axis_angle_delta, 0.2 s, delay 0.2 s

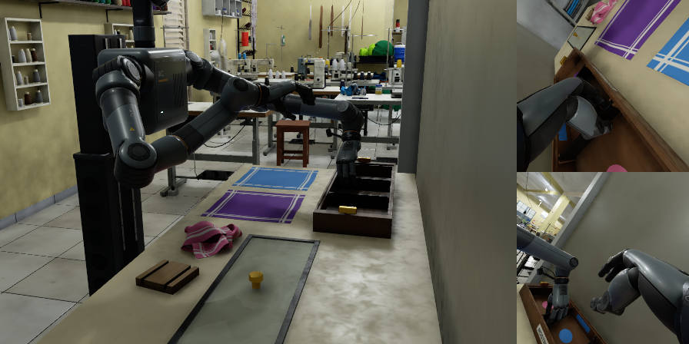R 520 34 305, 49 54 -69, 56 42 72, 45, tips 17 16 124, 26 78 125, 6 78 124, -15 78 121. L 653 224 36, 16 2 -99, 13 99 5, 22, tips 17 -28 123, 25 -67 125, 6 -66 124, -14 -66 121. Base. Camera 792 -1398 501, -26 93 -26, 96 27 -1

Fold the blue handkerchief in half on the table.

right position: 0.0 0.0 3.1; gripper: 4.5; thumb: 0.0 0.1 0.0; index: 0.0 0.0 0.0; middle: 0.0 0.1 0.0; ring: 0.0 0.0 0.0
left position: 0.0 0.0 3.0; gripper: 2.2; thumb: 0.0 0.0 0.0; index: 0.0 -0.1 0.0; middle: 0.0 0.0 0.0; ring: 0.0 0.0 0.0
base: 0.0 0.0 0.0
